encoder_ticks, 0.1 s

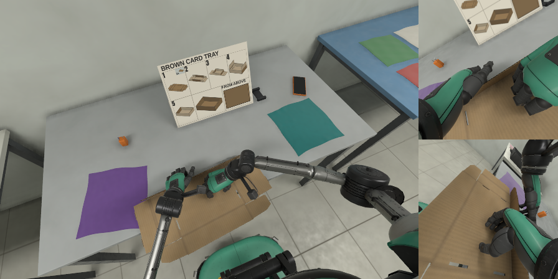R joints 47 29 -69 92 72 -56 -37, 407 29 818, 0 0 -100, 5 100 0, 43, tips 15 18 125, 21 76 126, 4 75 125, -12 75 122, -28 78 109. L joints 10 32 -26 111 23 -62 38, 466 134 834, -1 -24 -97, -100 3 0, 0, tips 64 -96 80, 23 -81 105, 5 -84 111, -13 -78 106, -31 -70 91. Torso joints 314. Base. Camera 201 111 1601, 49 -15 -86, -34 -94 -4
2582,2373,1264,3097,2863,1412,1625,43,15,18,125,21,76,126,4,75,125,-12,75,122,-28,78,109,2163,2415,1748,3309,2306,1338,2479,0,64,-96,80,23,-81,105,5,-84,111,-13,-78,106,-31,-70,91,314,0,0,2048

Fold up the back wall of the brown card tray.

2575,2368,1258,3082,2858,1421,1618,28,16,24,124,20,78,126,4,75,126,-12,75,122,-28,78,109,2149,2418,1751,3319,2299,1341,2487,0,64,-96,79,23,-81,105,5,-84,111,-13,-79,105,-32,-67,91,313,0,0,2048
